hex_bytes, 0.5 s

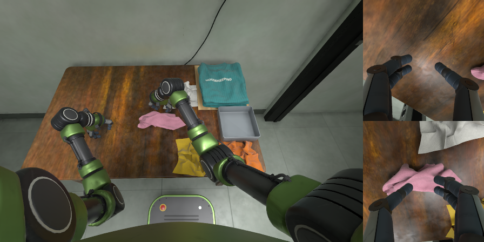R -105 741 502, 0 98 18, 100 0 -5, 40, tips 0 -29 145, 12 28 146, -12 28 147. L -402 767 378, -9 99 8, 80 2 60, 44, tips 0 31 146, 12 -30 147, -12 -30 147. Base. Head 0 60. Camera 859, 0 87 50, 100 0 0

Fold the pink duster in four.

87D9D27F27FF7C5823ADE800800800800800800800800800800800800800800800A71800800800800800800800800800800800800800800
